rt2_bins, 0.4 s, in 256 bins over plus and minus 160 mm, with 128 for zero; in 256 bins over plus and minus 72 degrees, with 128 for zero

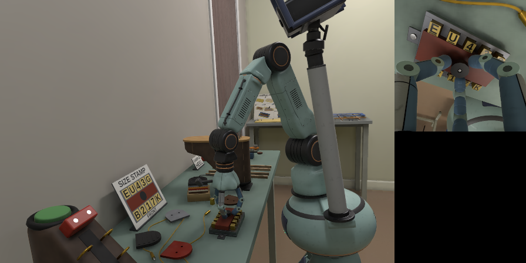R 257 242 49, 2 1 -100, -16 -99 -1, 30, tips 0 -23 146, 19 11 147, -21 12 146. Base. Camera 89 1107 485, 27 -95 -17, -96 -26 -8

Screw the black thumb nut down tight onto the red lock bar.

0 128 128 127 129 129 217 196 128 128 128 130 129 128 129 128 128 128 128 128
